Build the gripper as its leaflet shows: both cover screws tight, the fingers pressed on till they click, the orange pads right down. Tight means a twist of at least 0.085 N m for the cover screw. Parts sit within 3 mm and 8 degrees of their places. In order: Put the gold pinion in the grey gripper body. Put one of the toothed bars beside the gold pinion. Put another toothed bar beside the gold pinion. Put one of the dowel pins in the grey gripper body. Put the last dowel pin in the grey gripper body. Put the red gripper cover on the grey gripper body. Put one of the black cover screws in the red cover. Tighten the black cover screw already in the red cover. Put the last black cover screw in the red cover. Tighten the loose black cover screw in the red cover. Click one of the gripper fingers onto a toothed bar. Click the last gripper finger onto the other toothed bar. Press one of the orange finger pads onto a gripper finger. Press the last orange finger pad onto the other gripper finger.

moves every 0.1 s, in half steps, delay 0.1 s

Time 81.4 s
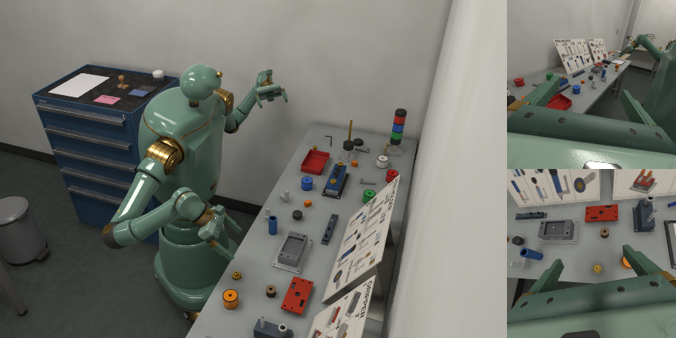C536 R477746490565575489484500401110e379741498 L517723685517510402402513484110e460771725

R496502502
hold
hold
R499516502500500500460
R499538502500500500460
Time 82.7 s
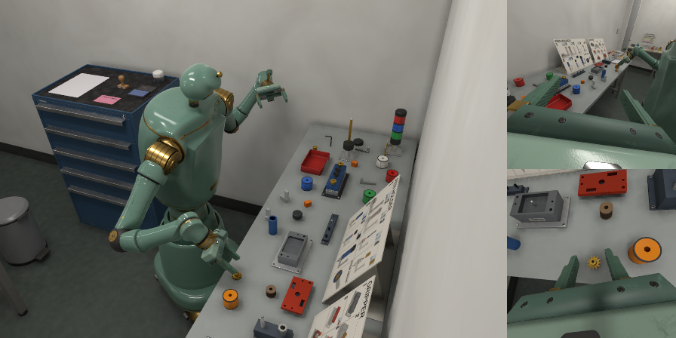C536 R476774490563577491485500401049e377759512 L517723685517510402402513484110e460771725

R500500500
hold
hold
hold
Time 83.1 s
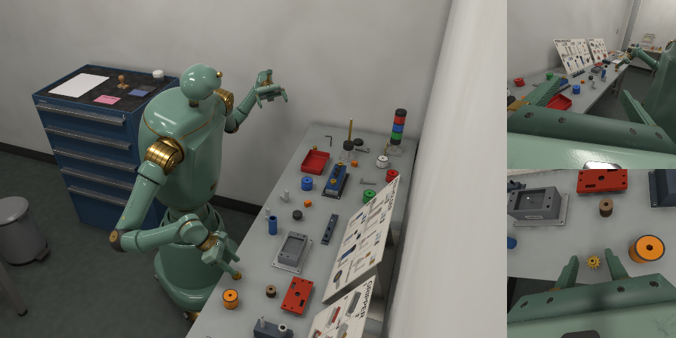C536 R476774490563577490485500401049e377759512 L517723685517510402402513484110e460771725

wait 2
R501512503
R502526504500500500484
R502536504
R502538504
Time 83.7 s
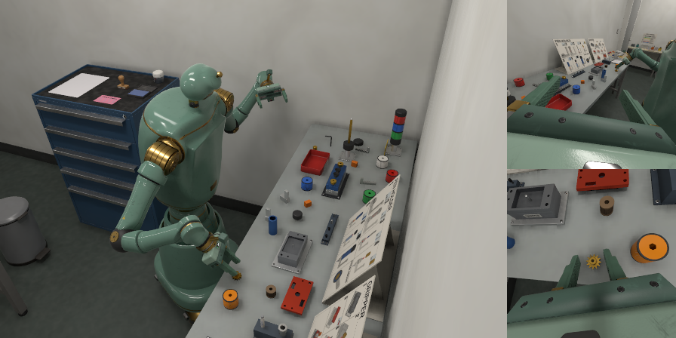C536 R477778490563577490485500401033e377762514 L517723685517510402402513484110e460771725

R502532501
R500522500e503518518
hold
hold
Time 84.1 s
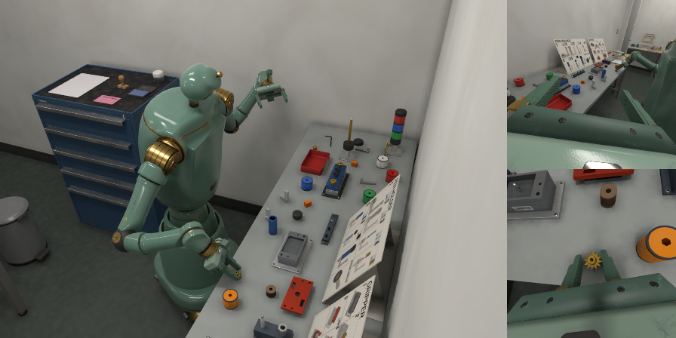C536 R477783491563577490485500401033e377765517 L517723685517510402402513484110e460771725

hold
hold
R500500500500500500467
hold
hold
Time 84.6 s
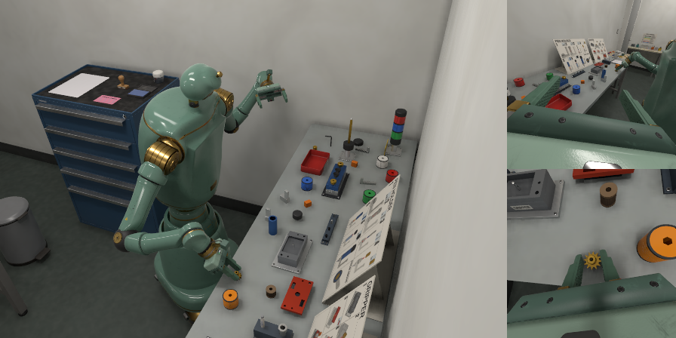C536 R477783491563577490485500401014e377765517 L517723685517510402402513484110e460771725

hold
R499500502
R500496500
R500488500
R500476500
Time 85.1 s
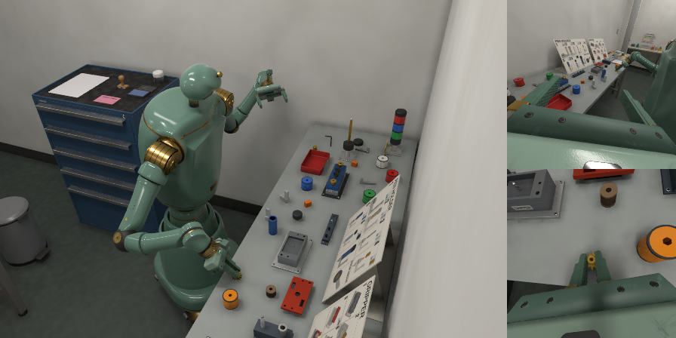C536 R477783491563577490485500401015e377765517 L517723685517510402402513484110e460771725

R499470502
R500468500
R500474500
R500484500
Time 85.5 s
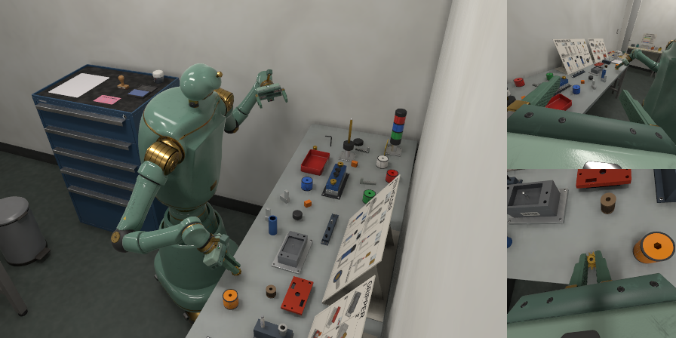C536 R477777491563577490485500401015e377761513 L517723685517510402402513484110e460771725

hold
hold
hold
R502478501
R505454503500502500500
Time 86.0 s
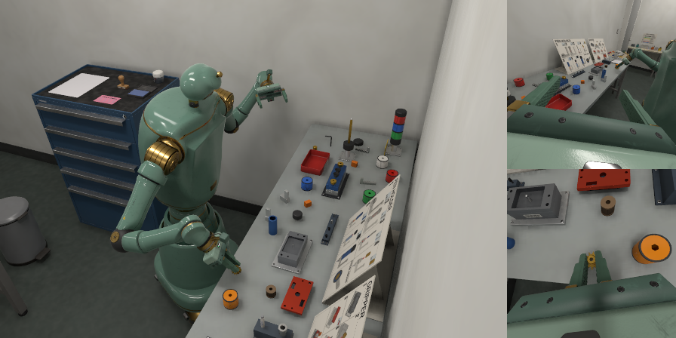C536 R477776491563577490485500401015e377760512 L517723685517510402402513484110e460771725

R522436514500506500500e523462455
R543432526501508498500
R565448540500510500500
R578472548500510500500e578452442
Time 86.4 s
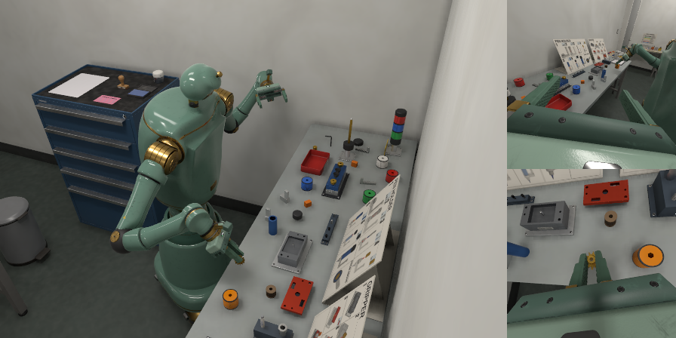C536 R482765494563577488481500402015e382753504 L517723685517510402402513484110e460771725

R583488551501512498500e598488466
R586496555501510498500e616524491
R588498559501510498500e626540509
R588500559500510500500e628542525
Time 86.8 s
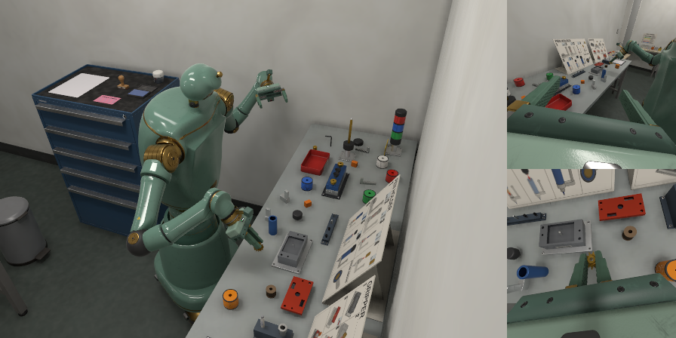C536 R501761505561577482472500404015e408751496 L517723685517510402402513484110e460771725

R585508557498510499500
R576518552498510499500
R552528537
R527532521501502498500
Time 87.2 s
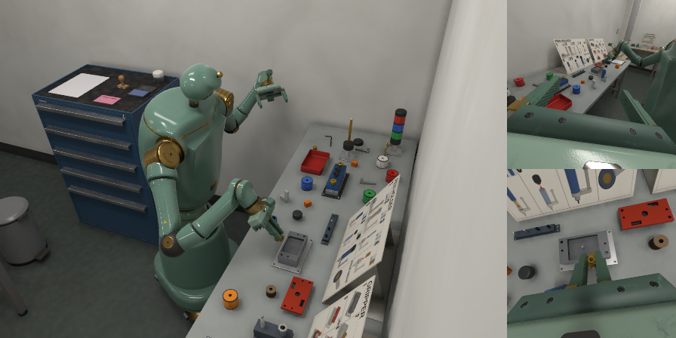C536 R516763515560577477465500406015e426756502 L517723685517510402402513484110e460771725

R509524508
R501512503
hold
hold
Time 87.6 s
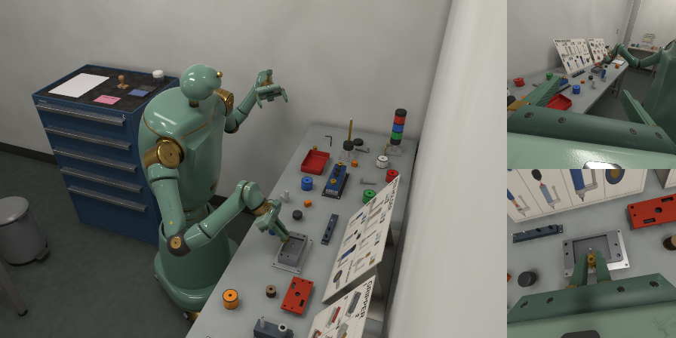C536 R520768517560577477464500407015e428759505 L517723685517510402402513484110e460771725

hold
R508498498
R518498494500502500500
R528500493
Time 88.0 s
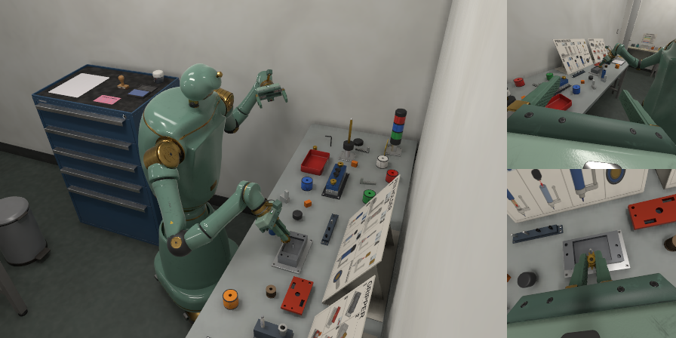C536 R521768517560577477464500407015e428759505 L517723685517510402402513484110e460771725

R531502491
R524506491
R512510496
R506510499
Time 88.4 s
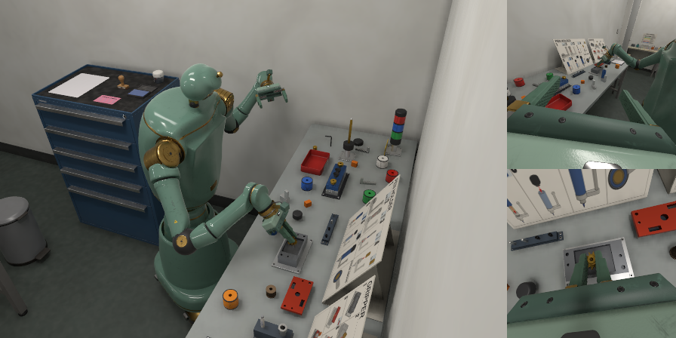C536 R527769515560577477463500407015e433759506 L517723685517510402402513484110e460771725

R502510501
R500508500
R497506501
hold
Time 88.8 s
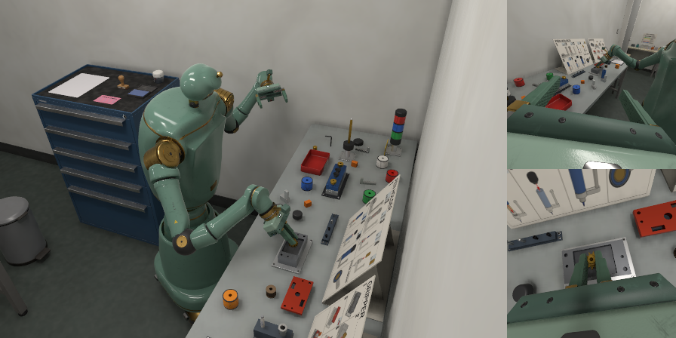C536 R527771515560577477463500407015e432760507 L517723685517510402402513484110e460771725

hold
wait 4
R497496501
hold
hold
